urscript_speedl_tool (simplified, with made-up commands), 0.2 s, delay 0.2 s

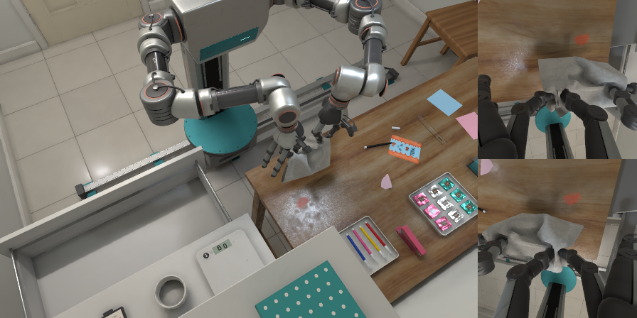R 180 931 549, 23 97 -2, -76 17 -62, 1, tips 0 -12 145, 23 100 132, 0 6 148, -23 99 132. L 287 933 605, -11 97 -21, -91 -18 -38, 2, tips 0 12 146, 23 -100 131, 0 -8 145, -23 -100 131. Base. Camera 1857, 1 87 49, 100 -1 0

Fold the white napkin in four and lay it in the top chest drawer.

right: speedl(in_tool([-0.084, 0.014, -0.048, -0.06, 0.12, -0.03]), a=5)
right: rq_move(255)
right: set_thumb([0.000, 0.000, 0.000])
right: set_index([0.000, 0.000, 0.000])
right: set_middle([0.000, 0.000, 0.000])
right: set_ring([0.000, 0.000, 0.000])
left: speedl(in_tool([-0.077, 0.045, -0.033, -0.02, 0.12, 0.01]), a=5)
left: rq_move(255)
left: set_thumb([0.000, 0.000, 0.000])
left: set_index([0.000, 0.000, 0.000])
left: set_middle([0.000, 0.000, 0.000])
left: set_ring([0.000, 0.000, 0.000])
set_base([0.000, 0.000, 0.00])
